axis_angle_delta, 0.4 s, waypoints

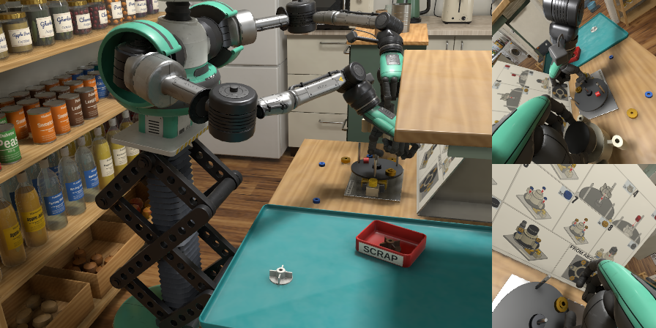R 605 -45 75, 2 -1 -100, 99 -14 2, 24, tips 16 20 106, 17 74 107, 6 44 74, -10 40 66, -21 39 59. L 567 146 150, 0 0 -100, -27 96 0, 27, tips 14 -18 124, 16 -74 125, 6 -45 63, -10 -43 56, -22 -42 51. Base. Camera 685 -1207 558, -33 86 -39, 94 34 -5

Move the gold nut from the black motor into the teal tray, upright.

right position: 0.0 0.0 -0.4; rotation: -0.46 0.88 0.10 0.2; gripper: 2.2; thumb: 0.0 -0.1 0.0; index: 0.0 -0.2 0.0; middle: 0.0 0.0 0.1; ring: -0.1 0.1 0.0; little: 0.1 0.0 0.0
left position: 0.0 0.0 0.0; gripper: 1.2; thumb: 0.3 -2.9 -0.8; index: 0.4 2.8 -0.8; middle: 0.0 0.0 0.0; ring: 0.0 0.0 0.0; little: 0.1 0.0 0.0
base: 0.0 0.0 0.0
